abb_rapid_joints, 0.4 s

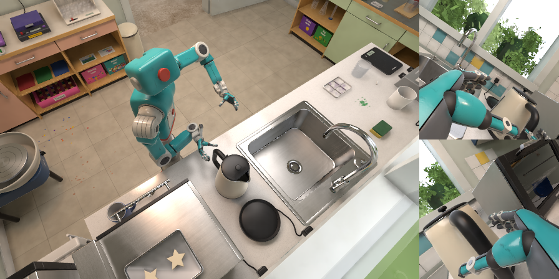R joints 4 8 -51 105 85 105 -15, 291 -119 139, 95 -30 8, -31 -94 14, 63, tips 10 -8 81, 14 69 82, 3 70 83, -8 70 80, -19 69 68. L joints 85 64 -125 101 -124 -53 -79, 329 106 196, -12 -99 11, -98 10 -18, 63, tips 10 8 81, 14 -69 82, 3 -70 83, -8 -70 80, -18 -68 68. Torso joints 474. Camera 350 -578 1065, -8 49 -87, 99 17 1
T_ROB_R: MoveAbsJ [3.7,8.4,-50.8,104.7,85.2,104.9,-15.1], vmax, fine, tool0;
T_ROB_R: g_MoveTo 63.4;
T_ROB_R: Set_thumb [9.9,-7.5,81.4];
T_ROB_R: Set_index [13.9,69.2,82.2];
T_ROB_R: Set_middle [2.6,69.7,82.7];
T_ROB_R: Set_ring [-8.2,69.9,80.3];
T_ROB_R: Set_little [-18.5,68.5,67.7];
T_ROB_L: MoveAbsJ [85.4,63.8,-125.2,101.5,-124.1,-53.1,-78.7], vmax, fine, tool0;
T_ROB_L: g_MoveTo 63.4;
T_ROB_L: Set_thumb [9.7,7.8,81.3];
T_ROB_L: Set_index [14.3,-69.0,82.1];
T_ROB_L: Set_middle [2.8,-69.9,82.9];
T_ROB_L: Set_ring [-8.1,-70.5,80.4];
T_ROB_L: Set_little [-17.9,-67.9,68.0];
Set_torso [474.2];

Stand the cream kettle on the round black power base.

T_ROB_R: MoveAbsJ [9.4,7.8,-46.0,99.0,90.5,100.3,-13.3], vmax, fine, tool0;
T_ROB_R: g_MoveTo 32.6;
T_ROB_R: Set_thumb [10.0,10.5,82.4];
T_ROB_R: Set_index [13.8,51.0,83.2];
T_ROB_R: Set_middle [2.7,50.2,82.8];
T_ROB_R: Set_ring [-8.2,50.3,80.3];
T_ROB_R: Set_little [-18.6,53.4,71.8];
T_ROB_L: Set_thumb [10.0,7.7,81.2];
T_ROB_L: Set_index [14.7,-68.6,82.3];
T_ROB_L: Set_middle [2.2,-69.7,82.4];
T_ROB_L: Set_ring [-8.0,-70.3,80.1];
T_ROB_L: Set_little [-18.7,-68.4,68.1];
